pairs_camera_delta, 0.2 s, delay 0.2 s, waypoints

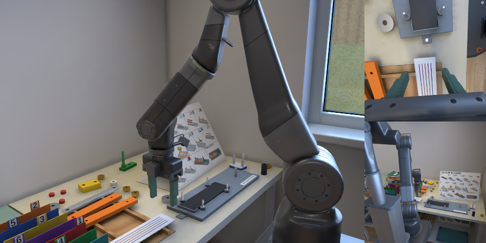R -53 213 904, 2 97 25, 76 15 -63, 67. Base. Camera 508, -1 -97 -24

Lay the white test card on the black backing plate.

position x=-33 y=+19 z=-33 rotation rx=-0.3 ry=+0.4 rz=+0.4 | base forward=+0 left=+0 turn_left=+0.0
